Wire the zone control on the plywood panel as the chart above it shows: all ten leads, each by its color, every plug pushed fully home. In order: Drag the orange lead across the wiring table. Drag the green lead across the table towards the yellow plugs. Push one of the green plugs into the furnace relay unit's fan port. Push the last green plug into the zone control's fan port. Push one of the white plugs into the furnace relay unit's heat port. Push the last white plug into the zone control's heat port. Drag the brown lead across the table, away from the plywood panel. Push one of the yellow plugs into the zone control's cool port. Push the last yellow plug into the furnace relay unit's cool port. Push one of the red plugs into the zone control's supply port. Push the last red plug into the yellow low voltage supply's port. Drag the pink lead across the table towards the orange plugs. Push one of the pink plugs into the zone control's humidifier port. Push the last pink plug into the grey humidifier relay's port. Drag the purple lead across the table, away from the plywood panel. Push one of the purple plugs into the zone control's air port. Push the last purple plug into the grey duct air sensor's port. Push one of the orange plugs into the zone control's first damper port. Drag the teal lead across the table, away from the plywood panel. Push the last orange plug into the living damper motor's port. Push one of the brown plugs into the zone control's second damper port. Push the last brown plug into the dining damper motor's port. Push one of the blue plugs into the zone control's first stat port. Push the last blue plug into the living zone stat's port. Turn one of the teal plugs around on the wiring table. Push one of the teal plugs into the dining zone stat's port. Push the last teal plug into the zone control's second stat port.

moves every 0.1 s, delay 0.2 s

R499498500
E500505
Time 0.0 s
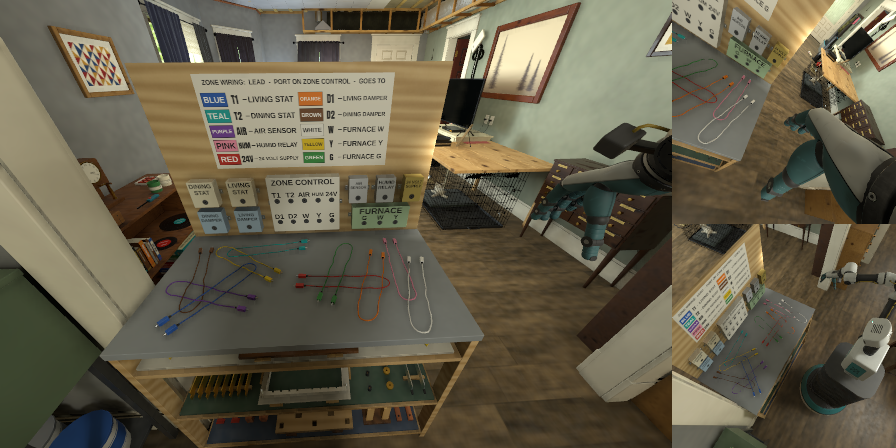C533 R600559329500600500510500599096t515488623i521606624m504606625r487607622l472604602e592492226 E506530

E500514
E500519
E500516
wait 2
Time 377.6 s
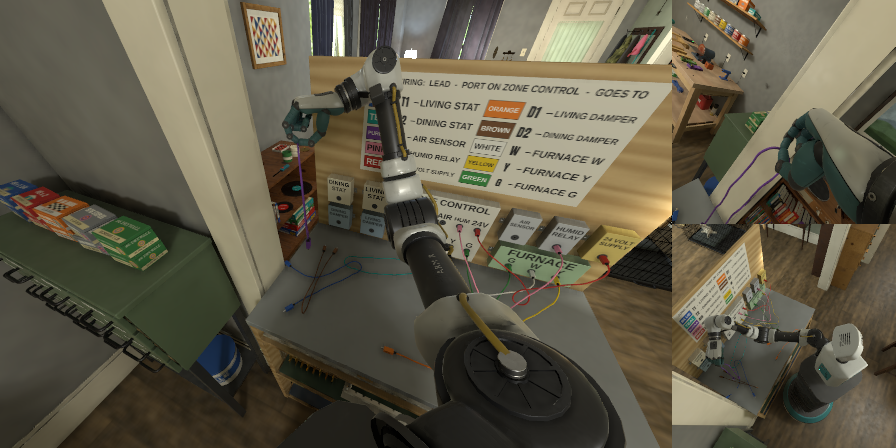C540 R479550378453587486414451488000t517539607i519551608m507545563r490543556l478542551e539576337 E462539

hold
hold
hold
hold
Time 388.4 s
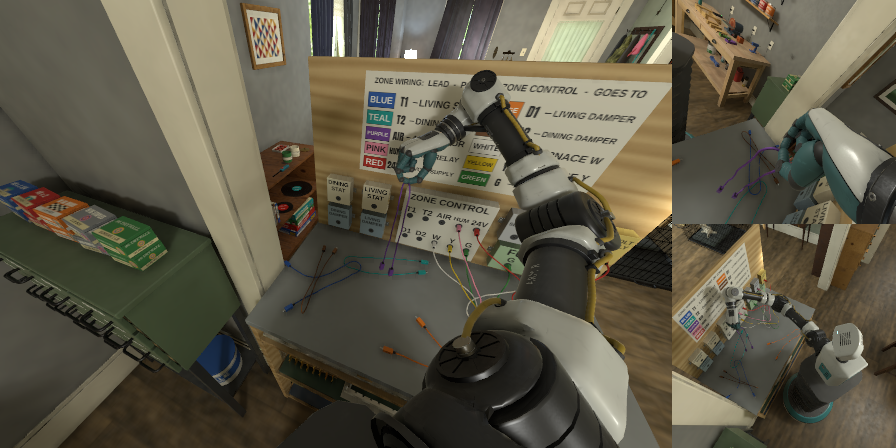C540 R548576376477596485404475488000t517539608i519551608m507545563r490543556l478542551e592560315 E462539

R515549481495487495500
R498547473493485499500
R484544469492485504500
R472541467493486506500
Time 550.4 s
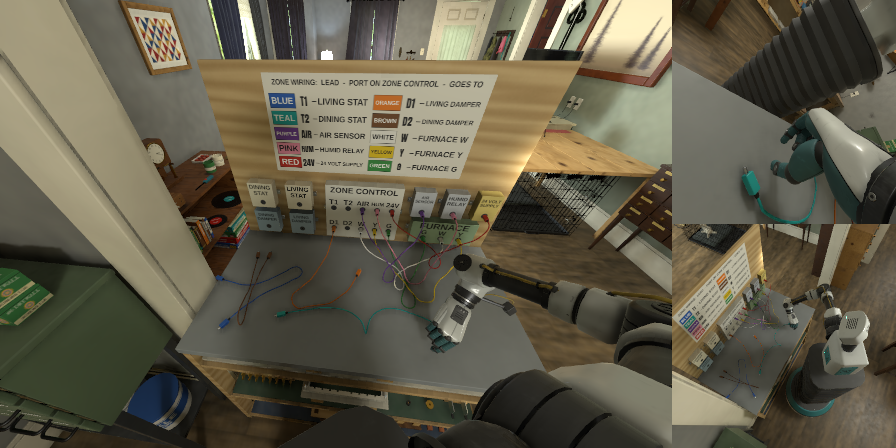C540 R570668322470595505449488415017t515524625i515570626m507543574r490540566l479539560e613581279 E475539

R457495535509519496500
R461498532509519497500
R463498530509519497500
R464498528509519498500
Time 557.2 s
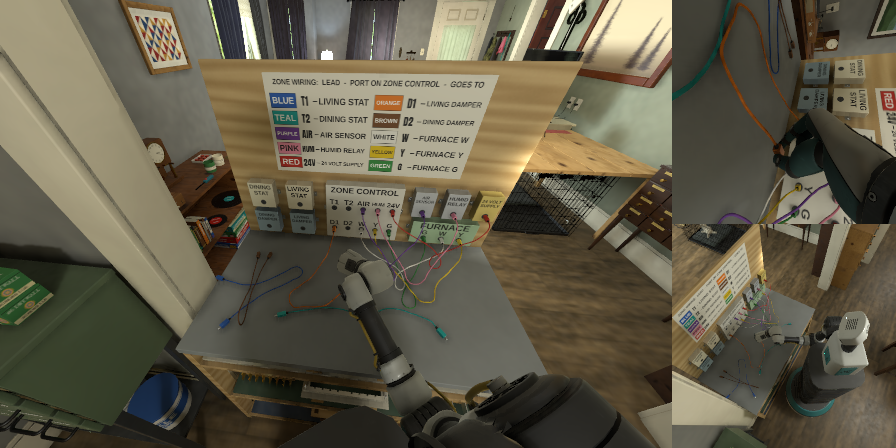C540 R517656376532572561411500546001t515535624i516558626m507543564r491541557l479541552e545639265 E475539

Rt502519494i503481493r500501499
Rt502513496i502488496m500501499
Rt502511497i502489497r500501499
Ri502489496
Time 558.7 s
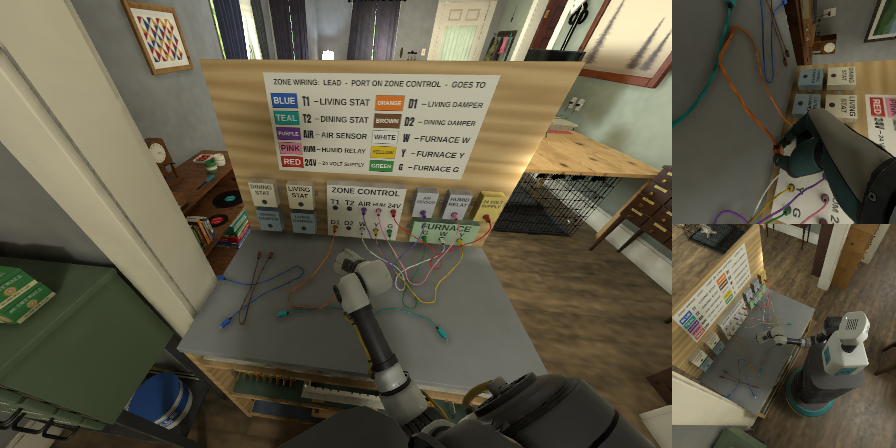C540 R515651372532573561411500546002t515535625i516558626m507545563r490543556l478542551e541640261 E475539

B516519563
B517521567
B516521566
B514518558
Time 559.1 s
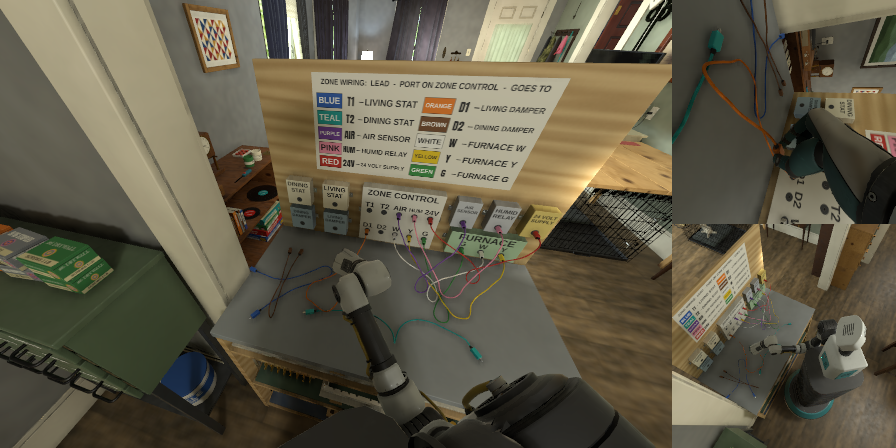C540 R514651372532573561411500546002t515535625i516558626m507545563r490543556l478542551e542640260 E475539

B511513545
B507508529
hold
hold
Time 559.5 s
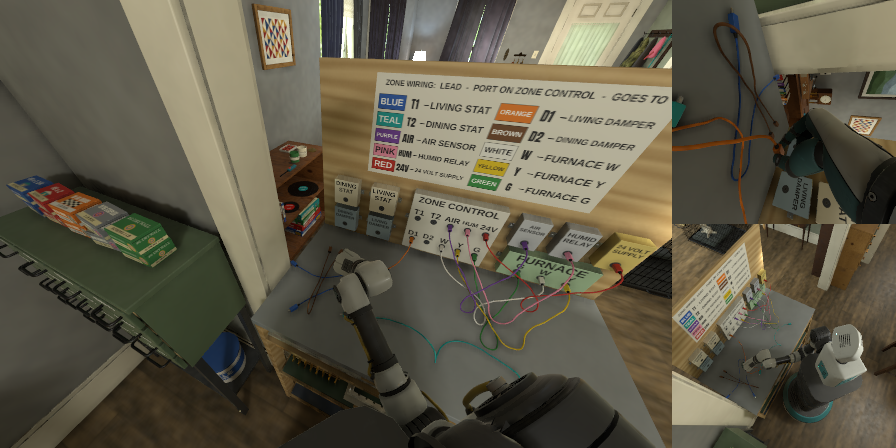C540 R516651372532573561411501546002t515535625i516558626m507545563r490543556l478542551e543640260 E475539

hold
hold
hold
hold
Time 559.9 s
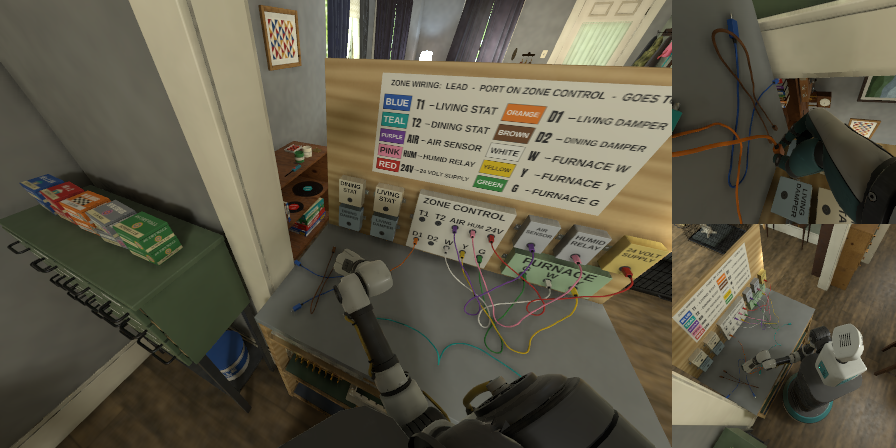C540 R515651372532573561411500546002t515535625i516558626m507545563r490543556l478542551e541640262 E475539

hold
hold
R508497511500499500500
R515496524
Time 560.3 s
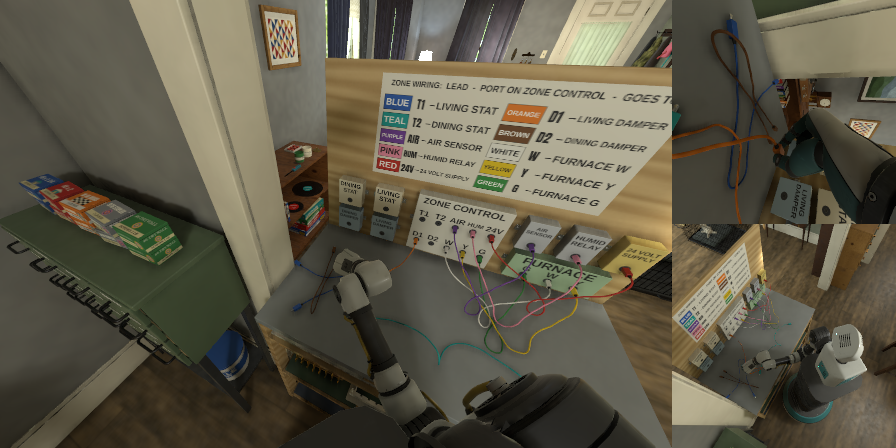C540 R515651372532573561411500546002t515535625i516558626m507545563r490543556l478542551e541640261 E475539

R522494539500498499500
R525495544501498500500
R528493547501498500500t502512496i502488496
R530492546501498500500t502514495i502486495
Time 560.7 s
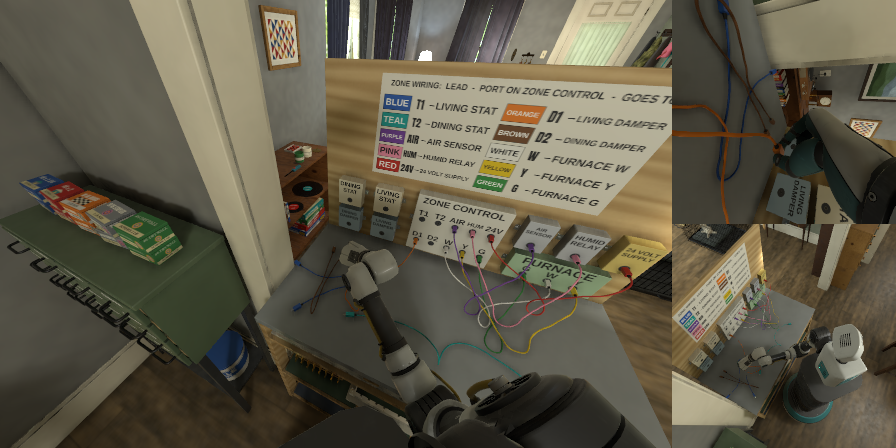C540 R521650382531573561410501544002t515535625i516558626m507545563r490543556l478542551e548638270 E475539

R532491545501498500500t502516494i502484494
R532494542501499501500t502518494i503482494
R530505539500499501500t503520493i504480493
R524517534499500500500t503521492i504478491
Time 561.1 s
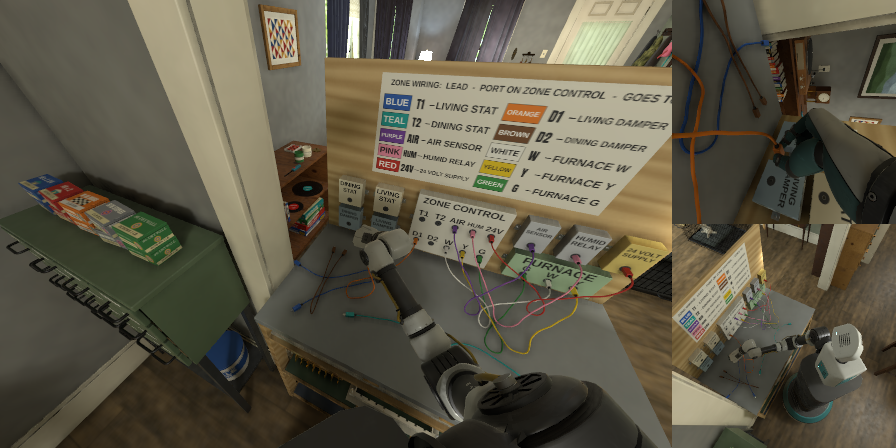C540 R533648399529572563409500542001t515535624i516558626m507545563r490543556l478542551e558630284 E475539

R517524527499500500500
R511523521i500477490
R506518514i502478490
R504512509
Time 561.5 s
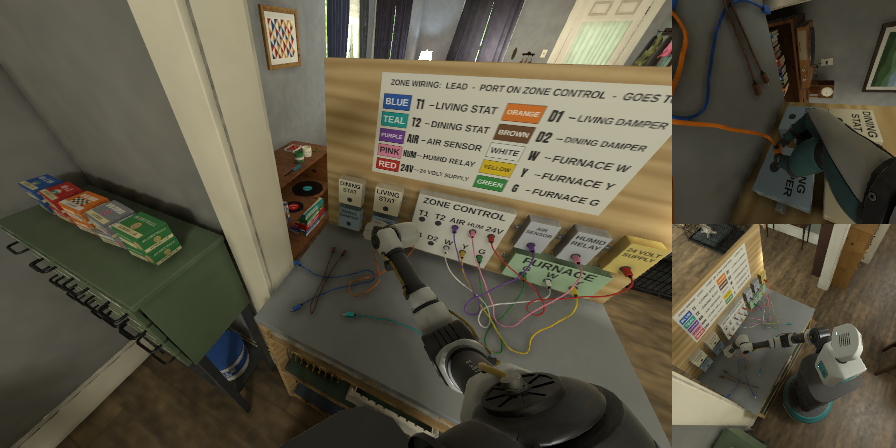C540 R542655412529573562409500542000t515536624i518558627m507545562r490543556l478542551e559623295 E475539

R502506504
Rt505515495i501484494
Rt504510497i500489496
Rt504510497
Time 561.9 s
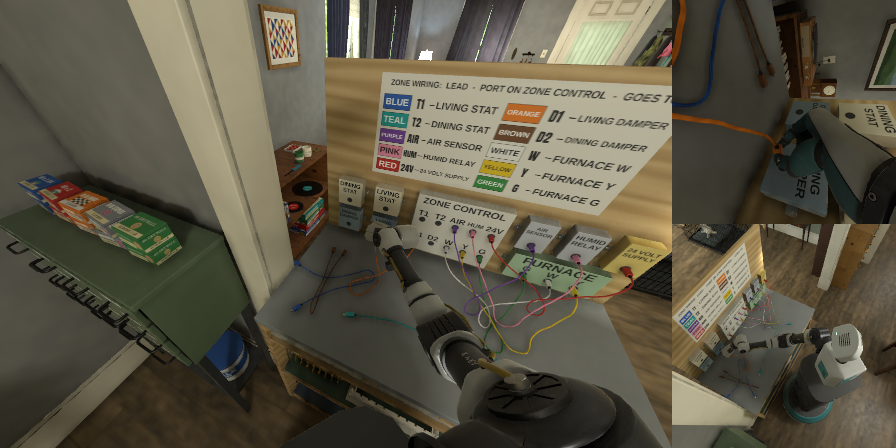C540 R544660416529573562409500542001t514536624i517558626m507545562r490543556l478542551e557621298 E475539

R499498498
Rt501510497
hold
hold
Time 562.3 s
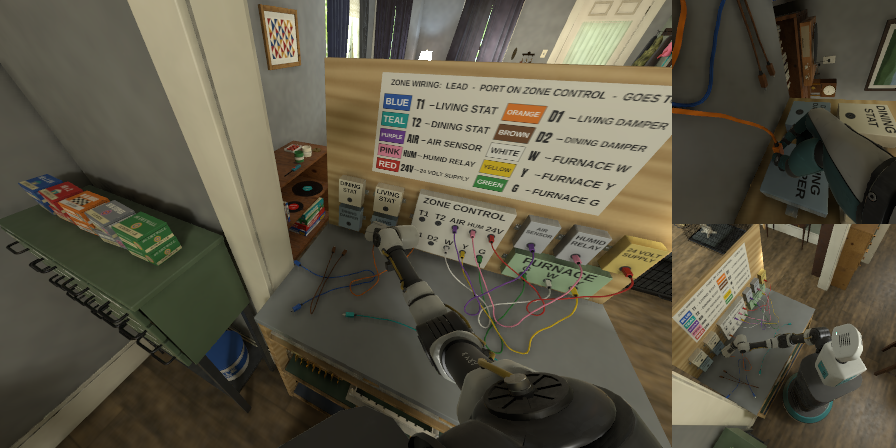C540 R544660416529573562409500542001t517535624i516558626m507545562r490543556l478542551e557621298 E475539

hold
hold
R500497498
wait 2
R500498499t500511497
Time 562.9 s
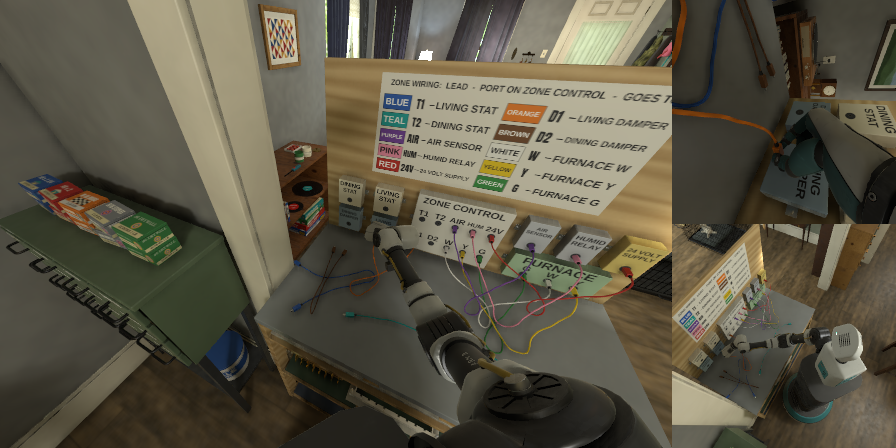C540 R544660416529573562409500542002t517535625i516558626m507545562r490543556l478542551e557621298 E475539

hold
hold
hold
hold
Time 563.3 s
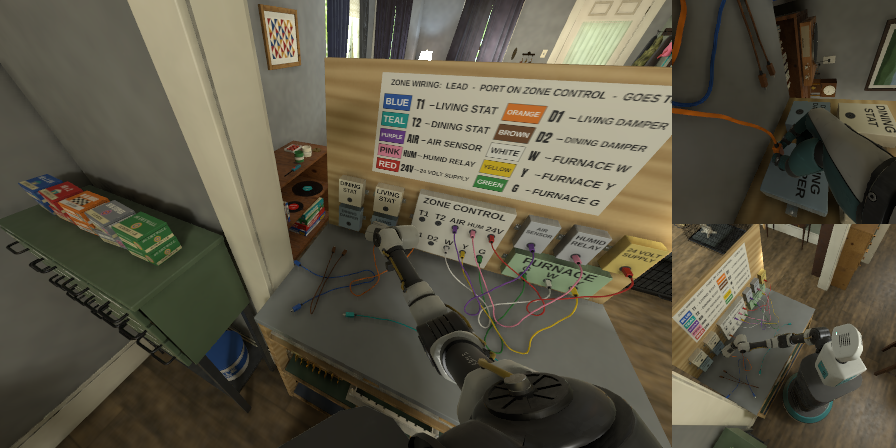C540 R544660416529573562409500542002t517535625i516558626m507545562r490543556l478542551e557621298 E475539

hold
R502498501500498500500t499512496i502488496
R504497504500496500500t499513496i502487496
R506497506500495500500t500513496
R506497506500495500500
R505497505500496500500
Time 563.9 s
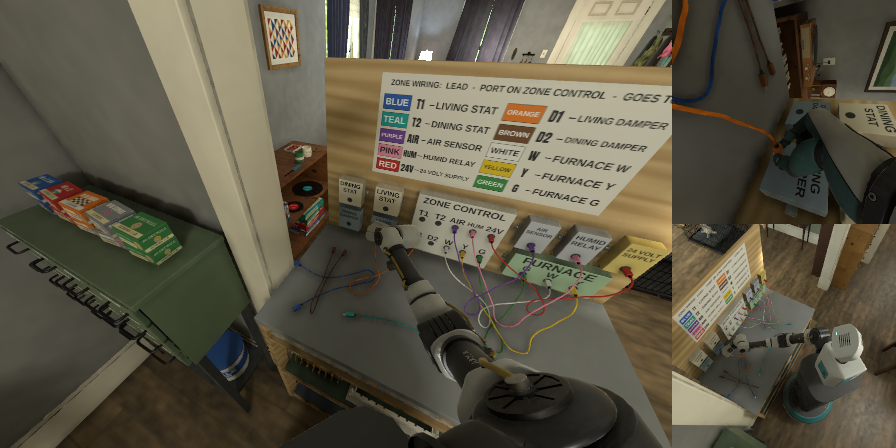C540 R545660417527573563408500540001t515535625i516558626m507545562r490543556l478542551e558620300 E475539

R503497504
R502497505
R502498505
R503497505
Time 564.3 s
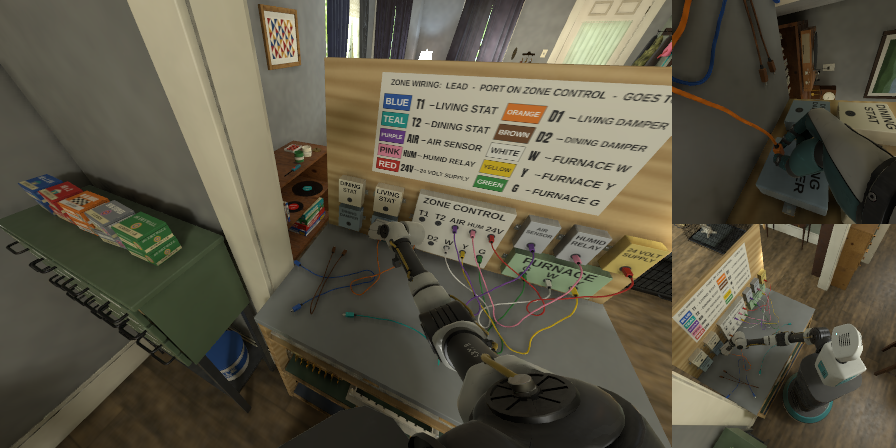C540 R547660420524573564406500535001t515535625i516558626m507545562r490543556l478542551e558617303 E475539

R503497504500498500500
R503497504t501515495i503485495
R503497505501497499500t500517493i503482493
R504497505t499519493i503480492
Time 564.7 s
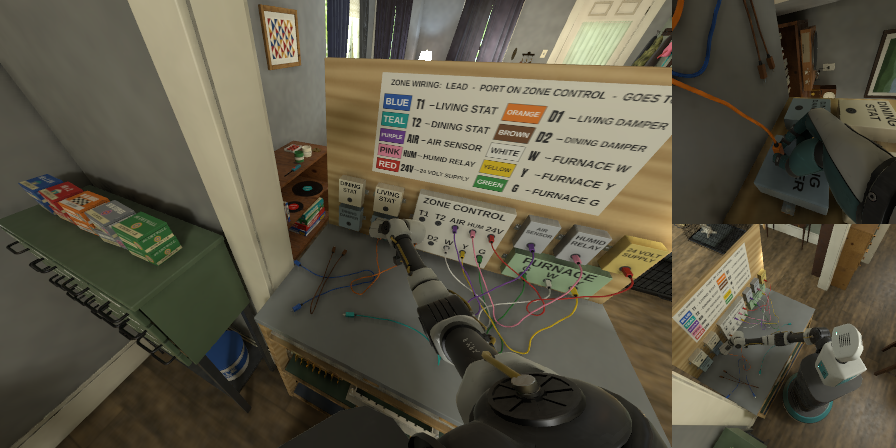C540 R548660422523573564406500534001t516536625i516558626m507545562r490543556l478542551e558615305 E475539

R504497505501498500500t499521491i504477490
Rt499523491i505474489
Rt499524490i505473488
hold
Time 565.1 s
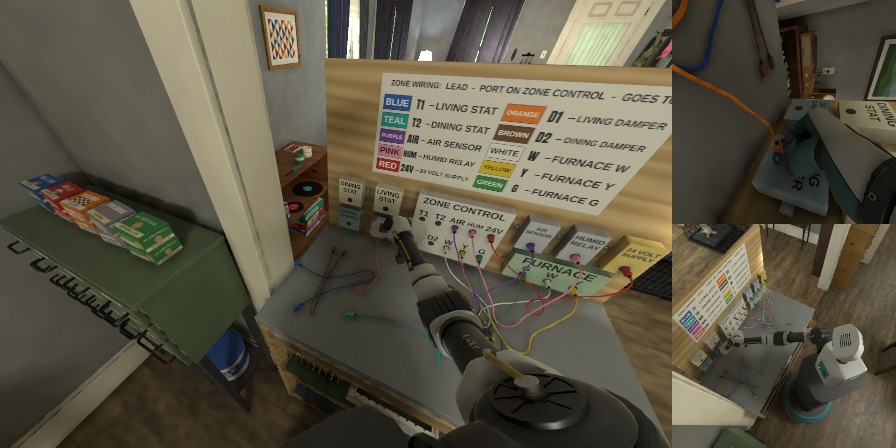C540 R548659423521573565405500531000t518536624i516558626m507545562r490543556l478542551e558613308 E475539

Rt498523490
hold
hold
R503498502501498499500
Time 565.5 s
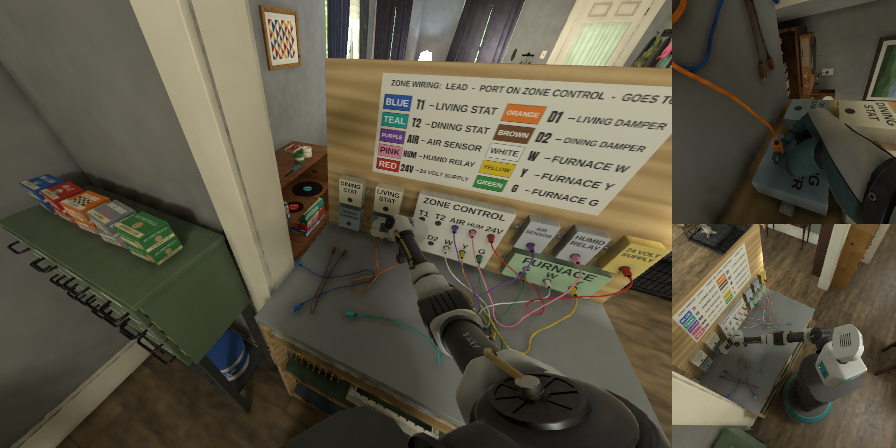C540 R548659423520573565405499531000t518537624i516558626m507545562r490543556l478542551e558613308 E475539

R503498500502497498500
R504498500502497498500
R503499501501497499500
R503498503
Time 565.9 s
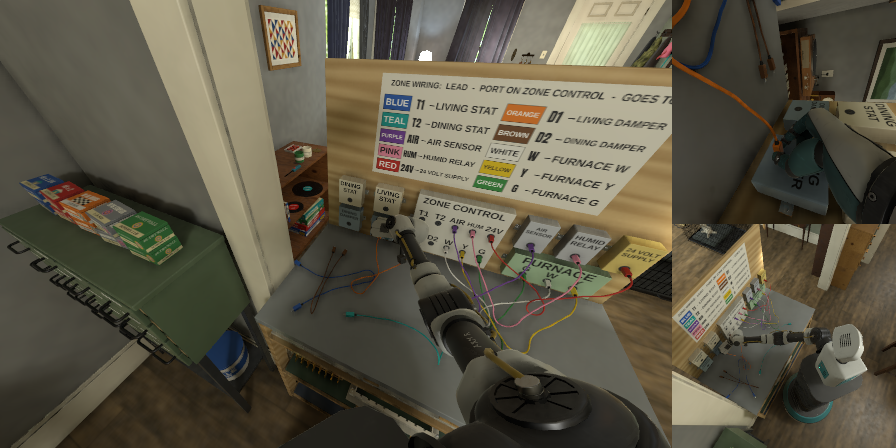C540 R549659423519573566404500529000t518537624i516558626m507545562r490543556l478542551e559613308 E475539

R503497504
R504497506t497523491
R504497507
hold
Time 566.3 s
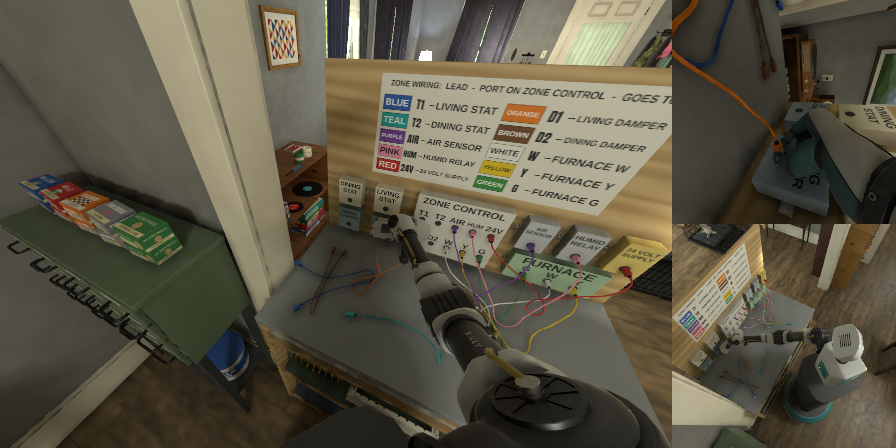C540 R549660423518573566403500526000t518537624i517558626m507545562r490543556l478542551e559612308 E475539

R503498505
hold
hold
hold
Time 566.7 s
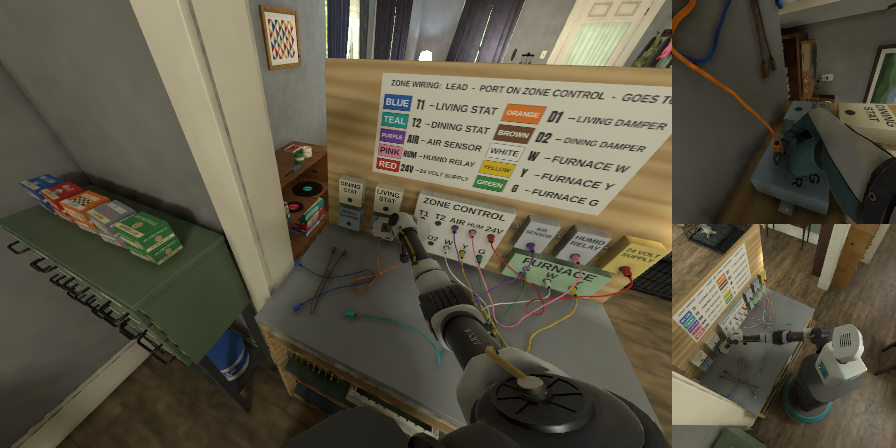C540 R549659424518573566403500526000t517537624i517558627m507545562r490543556l478542551e559611310 E475539

R502498502t499512496i502485495
R501498500t500501500i500499500
R500498499500500500500t500498500i500502500
R499497497t500496500i500503500
R497494494t499489500i499509499m500500502r500499502l500499501
R496489491t498485500i499512498m500497504r500498506l501497503
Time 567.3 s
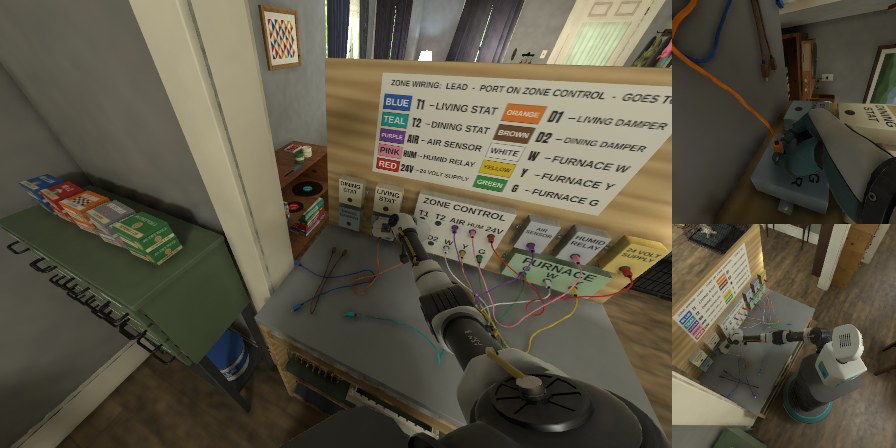C540 R549659424518572567403500526002t518536624i516561627m507545562r490543556l478542551e559611309 E475539

R494483485t498492500i499507499m500499506r500499505l500499504
R491478480i499501499m499500506r500499503l500499503
R486476474m499500506r500500502l500501504
R479475472500501500500m500500505r500500502
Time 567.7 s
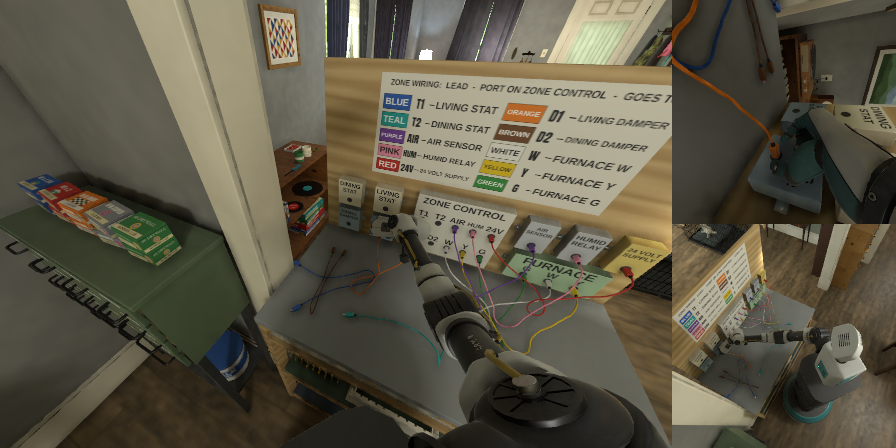C540 R548657421518573566403500526019t516523624i516571625m507543567r490541560l479540554e561614305 E475539

R466479474500503500500i500499500m500499503r500500502
R453485478501505500500m500500502r500500502l500500501
R444493481501507500500r500500502
R442499481500509500500r500500502l500499501
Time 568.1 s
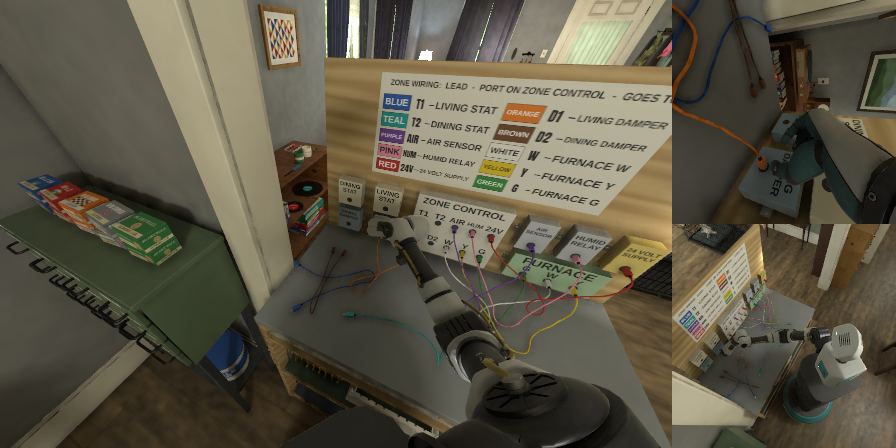C540 R540648412519573566404500527018t515524624i515570625m506543573r490541563l478541558e564620297 E475539

R442501479500510500500r500500502
R444502477500510500500
R445505474500509500500l501500501
R451510476499509500500
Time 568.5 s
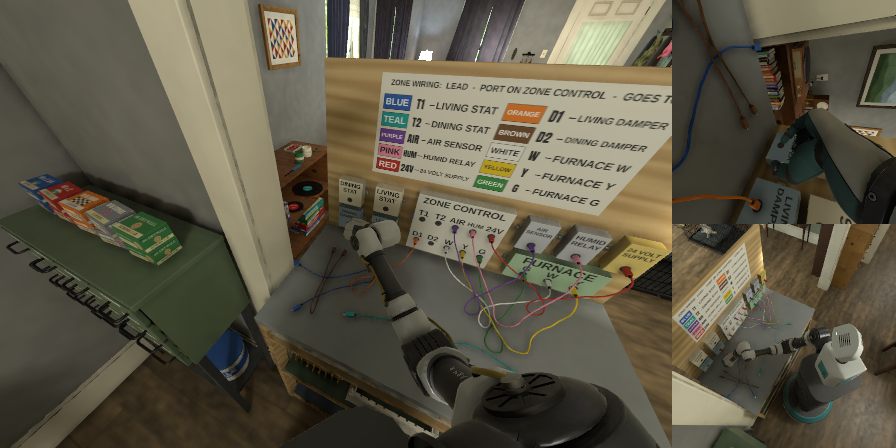C540 R520647404526573564407500538018t515524624i515570625m506543574r490540565l478540559e546628291 E475539

R469521491
R490532510500504499500
R508535522l500499500
R512531524
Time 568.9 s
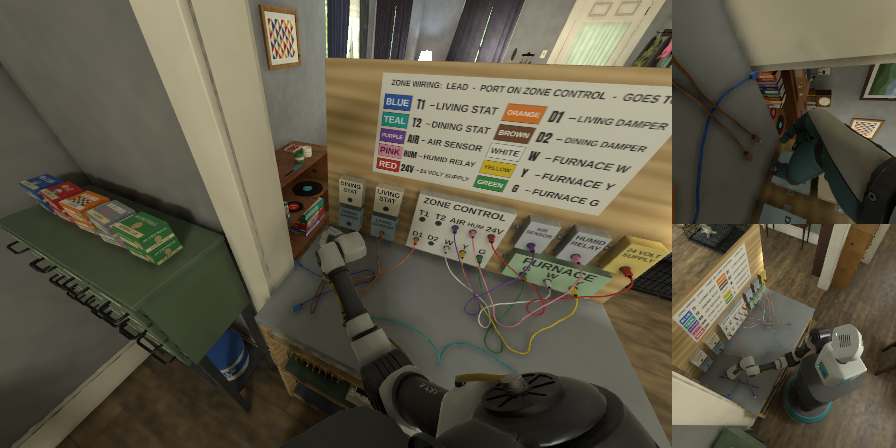C540 R502652397532573560412499548018t515524624i515570625m506543574r490541566l479540559e527632284 E475539

R512522520
R508516513
R504507505
R502502501
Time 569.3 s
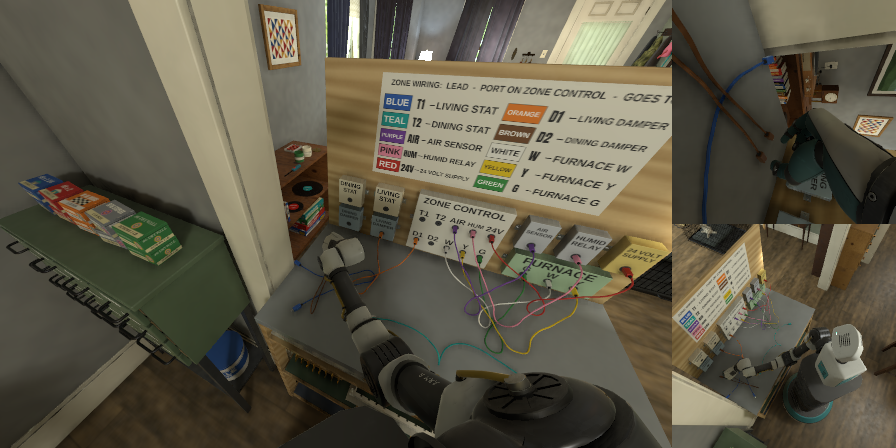C540 R505664405534573559413500549018t515524624i515570625m506543574r490541566l479539559e528629289 E475539

hold
R500498499
hold
hold
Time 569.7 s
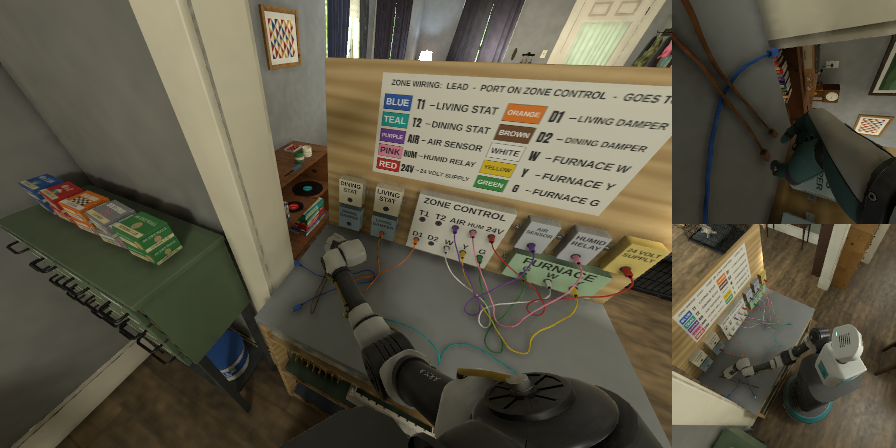C540 R507667407534573560413500549018t515524624i515570625m506543574r490541566l479539559e529628291 E475539

R502503503
R504507508
R506510511
R506510511500500501500
R505511509
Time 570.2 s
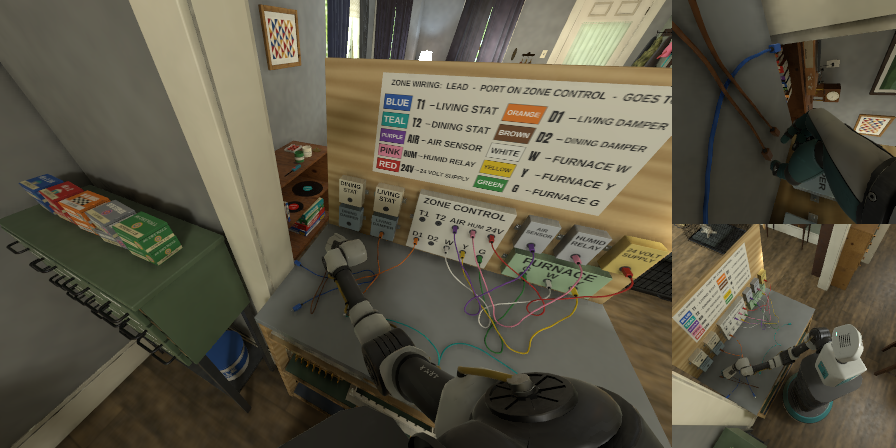C540 R508669409534573560413500549018t515524624i515570625m506543574r490541566l479539559e529627293 E475539

R504511506
R502509503500500500500
R501507501
R500504500
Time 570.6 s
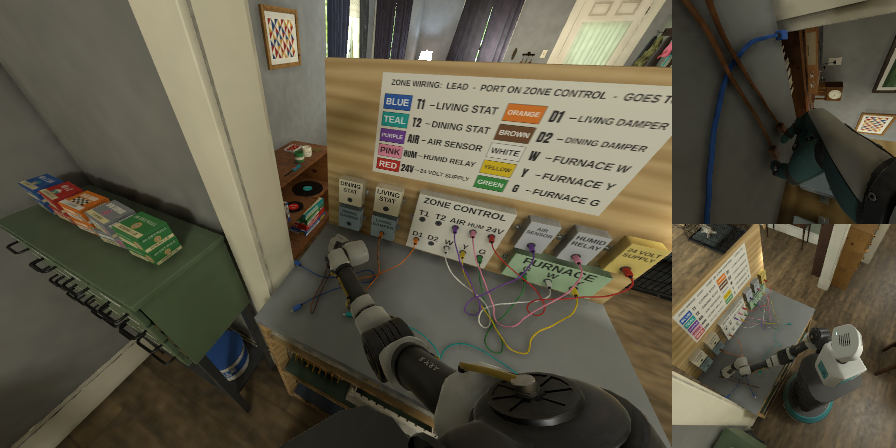C540 R510674413533573560413500549018t515524624i515570625m506543574r490541566l479539559e529624297 E475539

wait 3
Rt501503500i500497500
Rt501505499i501495499m500500498r500500497l500501498
Rt501507499i501494499m500500497l501500497
Rt501505499m500500497r500500497l501500497
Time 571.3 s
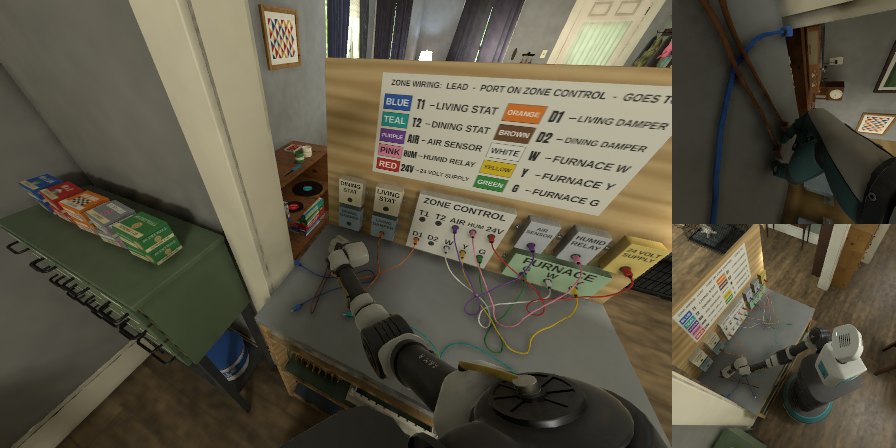C540 R510676414533573559413500549017t514524624i515569625m506543574r490541566l479539559e528623298 E475539

Rt501502500i500498500m500500497r500500497l500500498
Rt500499500m500500497l500501498
Ri500501500r500501498
Rt501505499i501495499m500501500r500501500
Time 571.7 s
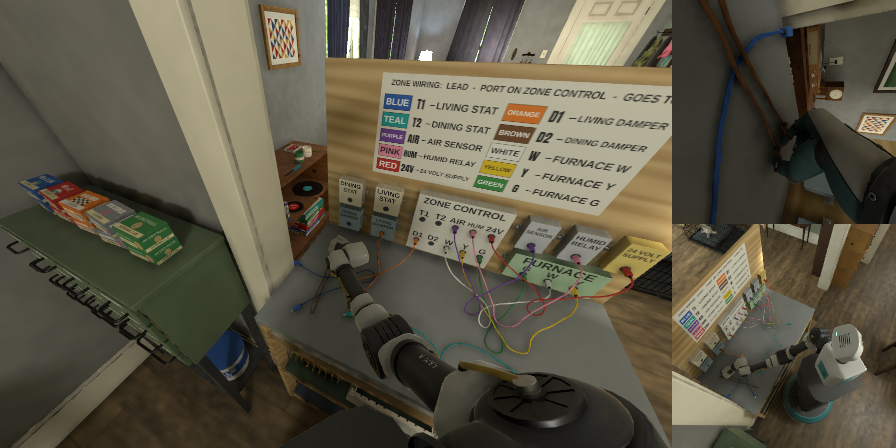C540 R510676414533573560413500549009t515530623i516565625m506543570r490540562l479539556e528623298 E475539

Rt502514496i502487496m500501500r500501499
Rt502521493i503479493m500501498r499501498l500501499
R500499499m500500497r499500497l500501498
R499495499i502484494m500500497r500501497
R498488498t502516495i503483494m500500497l500501498
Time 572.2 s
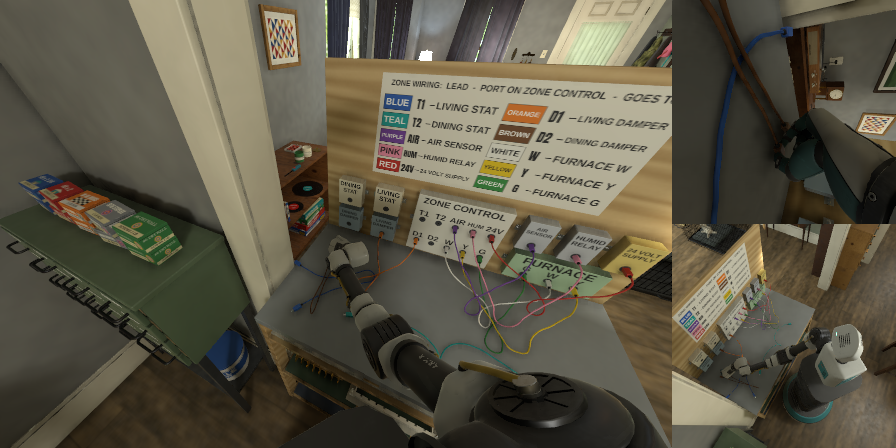C540 R510676413533573560413500549001t516536622i516559623m506544568r490542560l479540554e528623298 E475539

R496478496t501513496i502486495r500501498l500501498
R494471492t501507498i501493498m500501498r500501498
R491466485t501504499i500496499
R487463477
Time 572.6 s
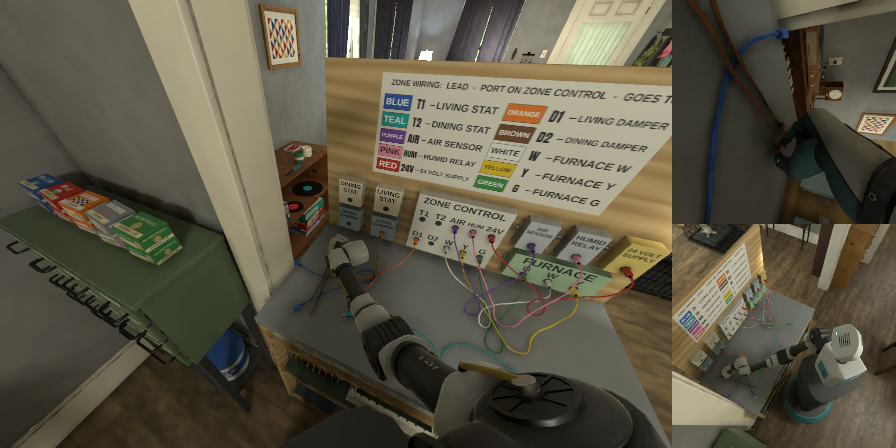C540 R510673413533573559413500549000t515536622i516559624m507544564r490542557l478542552e529624297 E475539

R485458472501500500500t501507498i501493498
R486454470502499500500t501509497i502490497
R493450474506497501500t501512497i502488496
R503446483511495501500t501514496i502486495
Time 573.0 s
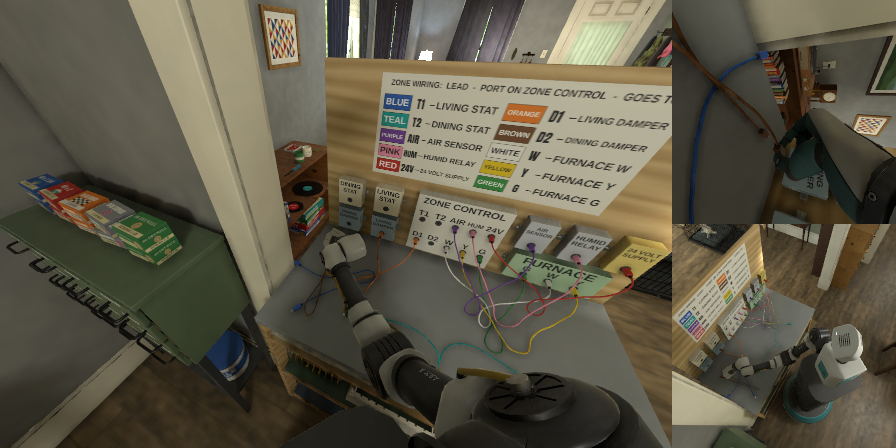C540 R505660406533573560413499549002t516535623i516559624m507545563r490543556l478542551e528628290 E475539

R512444491515493500500t501516494i502484494
R515442495517491499500t502518493i503482493
R515442495517491499500t502519492i503481492
R513442493517491499500t502519492i504479491
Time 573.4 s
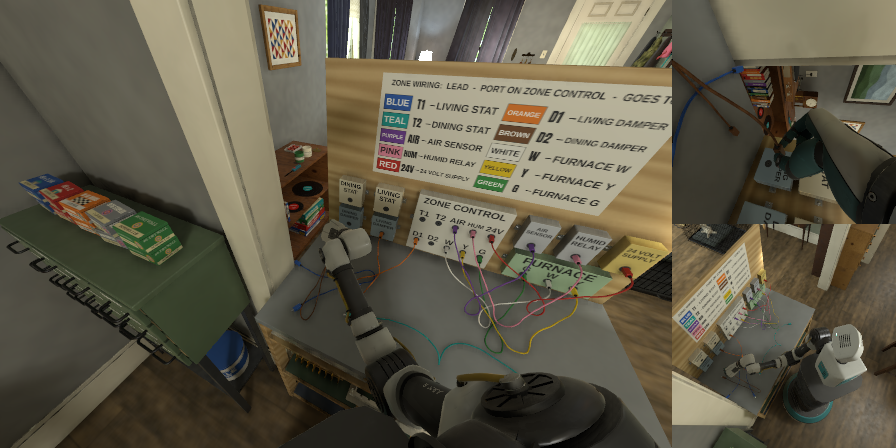C540 R505640399529565570410493543001t515536623i516559624m507545563r490543556l478542551e531632284 E475539

R512441492518491499500t502516494i503482493
R510442492518490498500t502513495i503485494
R507442492518490498500t501511497i502487496
R505442492518490499500t501509497i502489496
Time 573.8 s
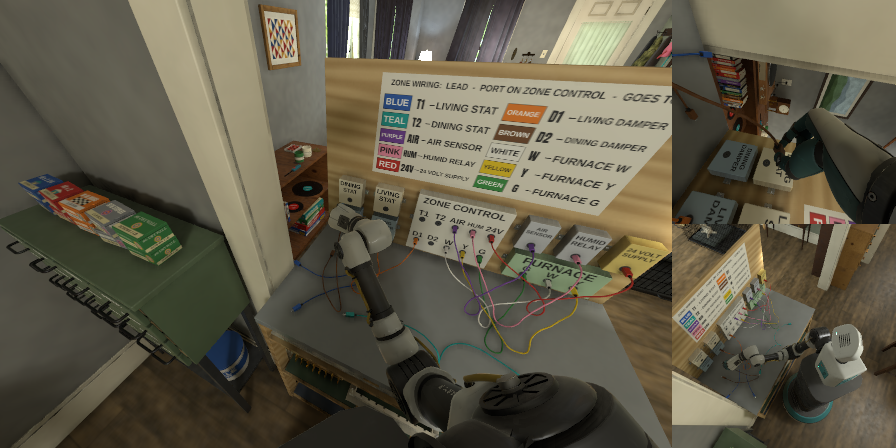C540 R510618398520547586405486530000t515537623i516559624m507545563r490543556l478542551e542633283 E475539

R503442491518490499500t501507498i501492497
R501441491518490499500t501509497i501491497
R499440491517490499500t501508498i501492498
R498440492516491499500
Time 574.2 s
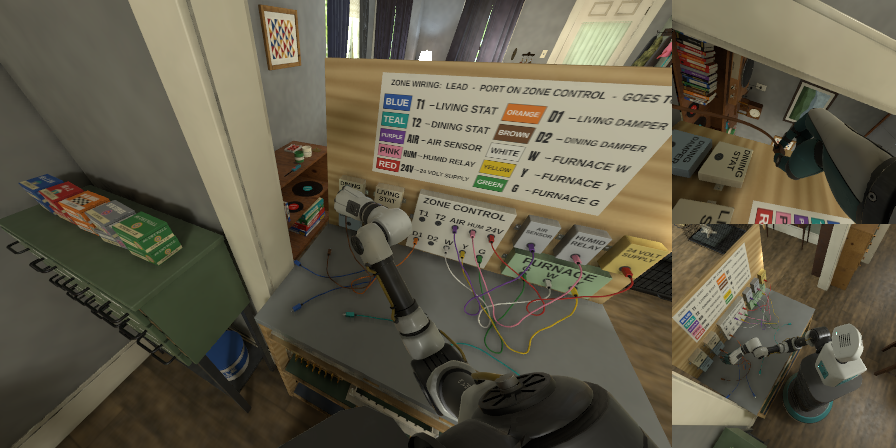C540 R512595395509525596402483513001t515536623i516559624m507545563r490543556l478542551e555630286 E475539

R497441493514491500500
R497441494513491501500t501509497i501491497
R497441494512490501500
R498440494510490502500
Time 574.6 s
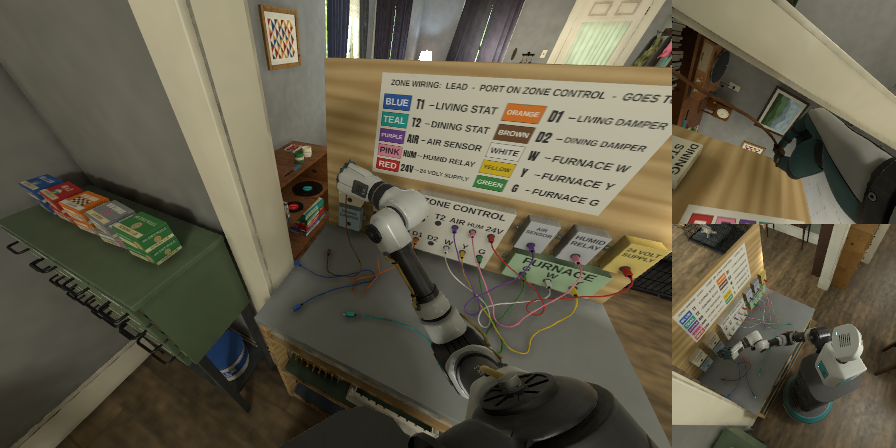C540 R511572393497504600401483498001t515536624i516559625m507545563r490543556l478542551e565623293 E475539

R498440494508490503500
R499440495507491504500
R499439496506491504500
R500439497504491505500
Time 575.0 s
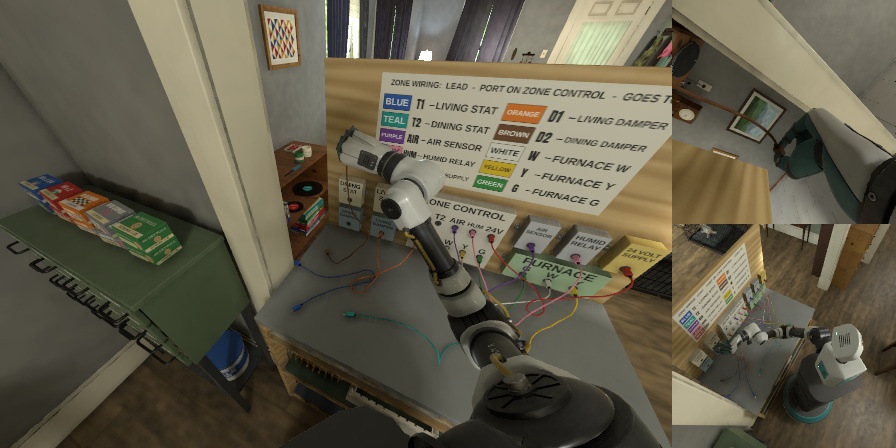C540 R510550391484491598403482483001t515536623i516559625m507545563r490543556l478542551e573612302 E475539

R501438497503490506500
R502439498503490507500
R503438498503489508500
R503439497503489508500
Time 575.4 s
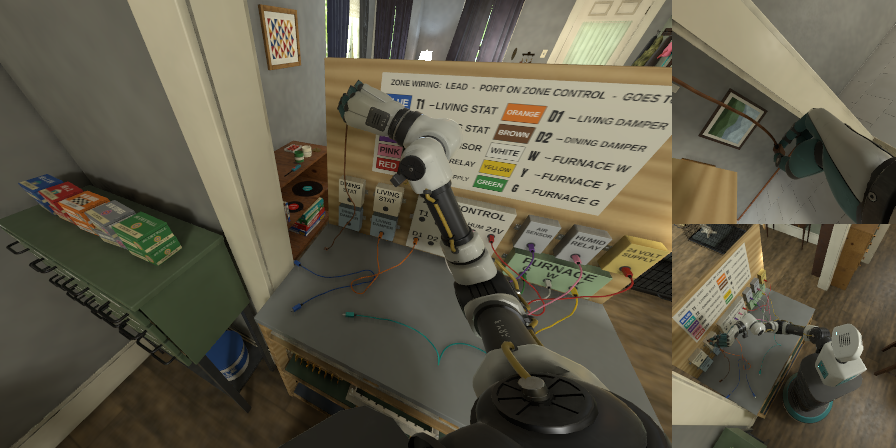C540 R510527390474484595407477470001t515536623i516559625m507545563r490543556l478542551e574599311 E475539

R503440497502489509500
R502441497502489509500
R502445497502490508500
R501454495503491507500
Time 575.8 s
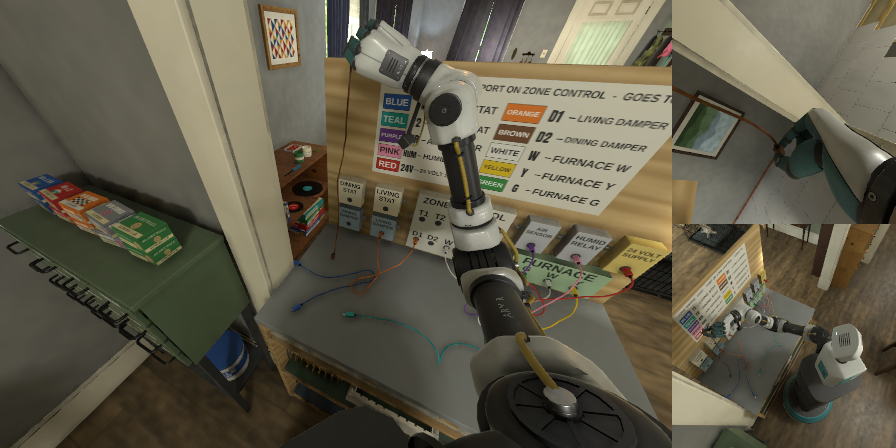C540 R511504390463477590415469457001t515536623i516559625m507545563r490543556l478542551e571587319 E475539

R501467495502493505500
R500482496
hold
hold
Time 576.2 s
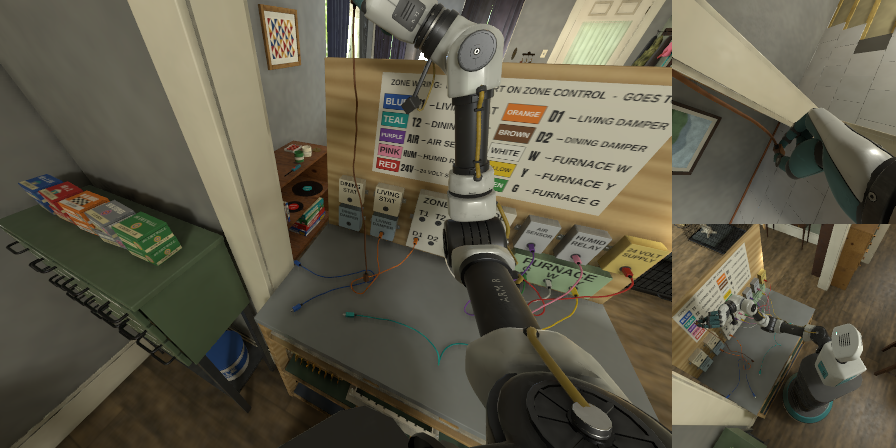C540 R512486389454471584425463446001t515536623i516559625m507545563r490543556l478542551e565576325 E475539

hold
hold
hold
R498499497
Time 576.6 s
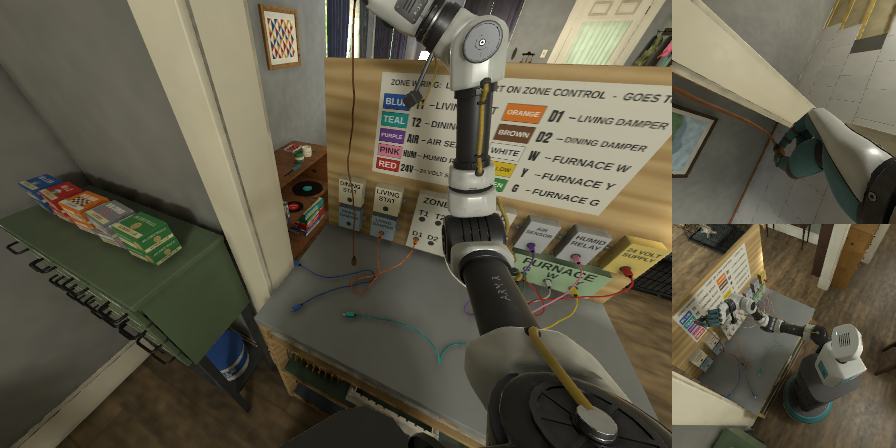C540 R512485388454471584425462445001t515536623i516559625m507545563r490543556l478542551e564575325 E475539

hold
hold
hold
hold
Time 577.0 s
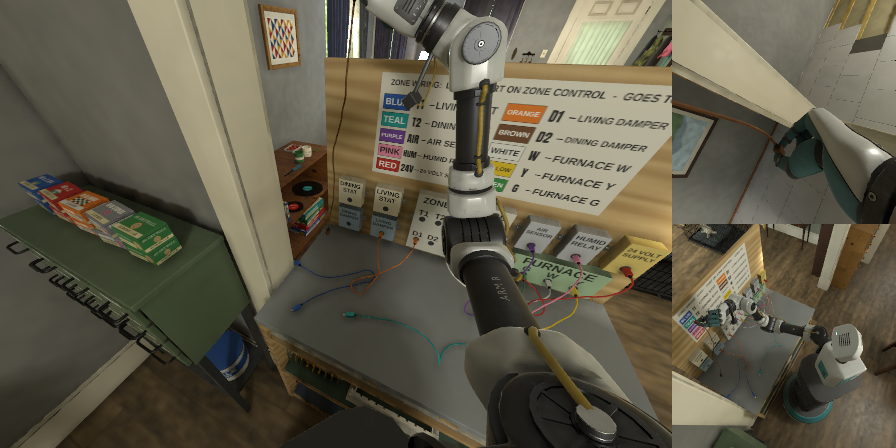C540 R512486388454471584425462445001t515536623i516559625m507545563r490543556l478542551e565576325 E475539

hold
hold
B499499495
B495495482
